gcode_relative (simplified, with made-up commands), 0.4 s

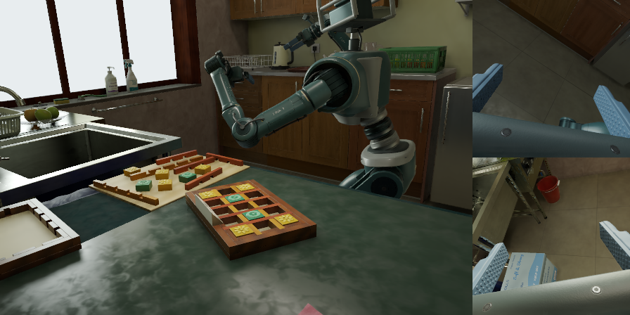R 401 -317 351, 84 16 -51, 12 -99 -11, 110. L 474 70 223, 4 -91 -42, -97 -13 19, 110. Base. Camera -280 1439 391, 47 -83 -30, -87 -48 -4

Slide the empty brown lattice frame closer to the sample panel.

T2 G91 G1 X8.3 Y5.3 Z-3.7 A1.5 B1.1 C2.0 S110.0
